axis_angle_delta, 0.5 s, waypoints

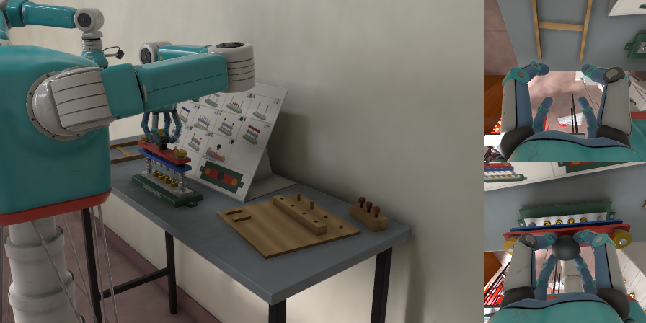R 350 9 146, 0 0 -100, -77 -64 0, 36, tips 0 -24 123, 26 0 123, 0 25 123, -23 0 123. L 333 368 219, 0 -1 -100, 70 -71 0, 67, tips 0 40 123, 40 0 123, 0 -40 123, -41 0 123. Base. Camera -266 -1102 506, 59 74 -32, 78 -62 -1

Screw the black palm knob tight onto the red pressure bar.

right position: 0.2 0.0 0.1; rotation: 0.00 0.00 -1.00 60.0; gripper: 2.1; thumb: 0.0 1.2 -0.5; index: -1.8 0.0 -0.7; middle: 0.0 -1.7 -0.7; ring: 1.8 0.0 -0.8
left position: 0.0 0.0 0.0; gripper: 6.7; thumb: 0.0 0.0 0.0; index: 0.1 0.0 0.0; middle: 0.0 0.0 0.0; ring: 0.0 0.0 0.0
base: 0.0 0.0 0.0
